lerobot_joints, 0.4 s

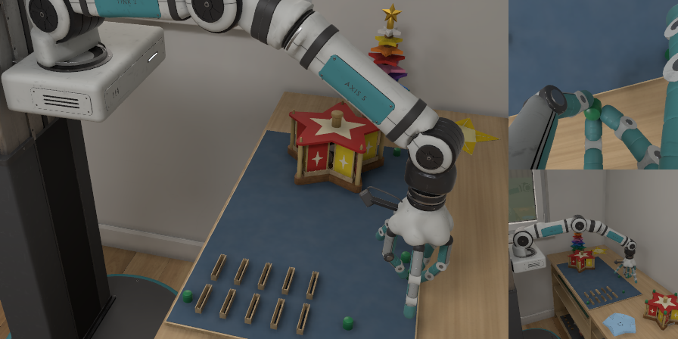R joints 14 72 48 0 59 -32, 756 -174 837, 0 0 -100, 95 31 0, 13, tips 0 -13 147, 96 -31 142, 8 12 146, -9 13 147, -96 -31 142. Torso joints 725. Base. Camera 691 -1012 1561, -21 81 -54, 97 25 0
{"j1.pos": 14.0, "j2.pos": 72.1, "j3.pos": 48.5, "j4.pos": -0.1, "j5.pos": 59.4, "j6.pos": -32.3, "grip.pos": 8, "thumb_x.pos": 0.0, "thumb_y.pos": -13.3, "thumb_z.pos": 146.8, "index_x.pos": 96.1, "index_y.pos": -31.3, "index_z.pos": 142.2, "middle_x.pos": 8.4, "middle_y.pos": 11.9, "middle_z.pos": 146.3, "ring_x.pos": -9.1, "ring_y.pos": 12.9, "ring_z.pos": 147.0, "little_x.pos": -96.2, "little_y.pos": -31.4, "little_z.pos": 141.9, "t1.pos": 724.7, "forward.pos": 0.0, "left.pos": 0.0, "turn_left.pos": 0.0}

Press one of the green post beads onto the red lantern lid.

{"j1.pos": 8.2, "j2.pos": 59.8, "j3.pos": 62.4, "j4.pos": -0.1, "j5.pos": 57.8, "j6.pos": -26.2, "grip.pos": 0, "thumb_x.pos": 0.0, "thumb_y.pos": -4.8, "thumb_z.pos": 142.5, "index_x.pos": 92.9, "index_y.pos": -30.3, "index_z.pos": 144.1, "middle_x.pos": 4.4, "middle_y.pos": 5.8, "middle_z.pos": 142.3, "ring_x.pos": -4.1, "ring_y.pos": 5.3, "ring_z.pos": 142.5, "little_x.pos": -91.4, "little_y.pos": -29.8, "little_z.pos": 143.8, "t1.pos": 724.7, "forward.pos": 0.0, "left.pos": 0.0, "turn_left.pos": 0.0}
